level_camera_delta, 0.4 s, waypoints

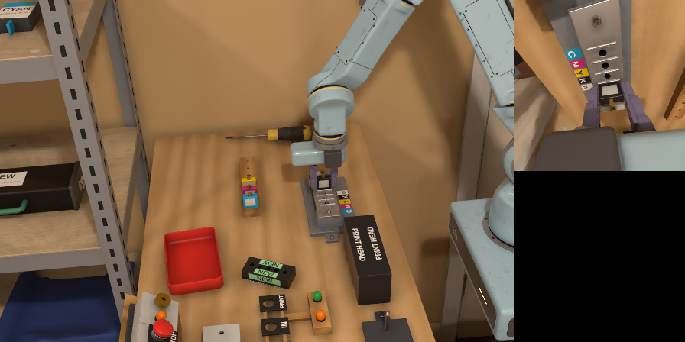R 95 836 1154, 0 100 0, -100 0 -5, 28. Base. Camera 1755, -4 57 82, 100 7 0

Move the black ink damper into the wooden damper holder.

R496456501500500500472 B500500500
